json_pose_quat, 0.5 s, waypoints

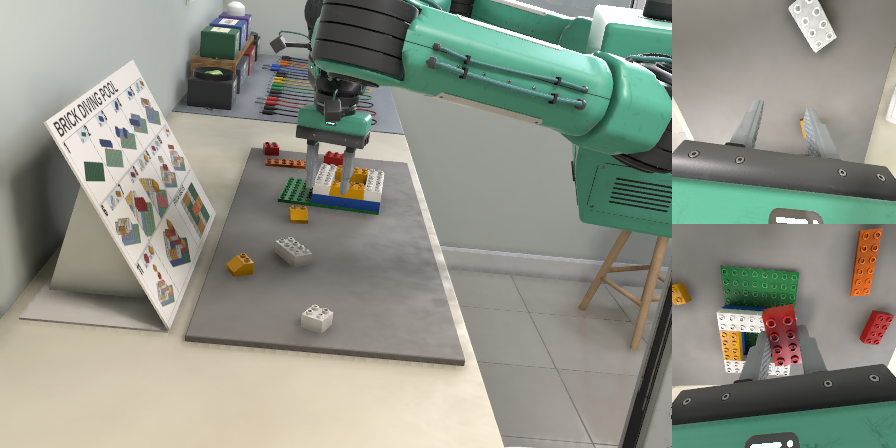R 611 -155 145, -1 0 -100, 40 -92 0, 30. L 522 99 113, 1 0 -100, 100 0 1, 46. Base. Camera 239 1288 523, 20 -91 -37, -96 -25 10
{"right": {"position": [0.611, -0.155, 0.145], "rotation": [0.001, 0.979, 0.205, -0.003], "gripper": 0.030}, "left": {"position": [0.522, 0.099, 0.113], "rotation": [0.003, 0.707, 0.708, 0.003], "gripper": 0.046}, "base": [0.000, 0.000, 0.000]}

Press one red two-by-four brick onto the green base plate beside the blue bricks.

{"right": {"position": [0.634, -0.106, 0.067], "rotation": [0.000, 0.997, 0.081, 0.001], "gripper": 0.021}, "left": {"position": [0.488, 0.232, 0.091], "rotation": [0.000, 0.739, 0.673, 0.000]}, "base": [0.000, 0.000, -0.001]}
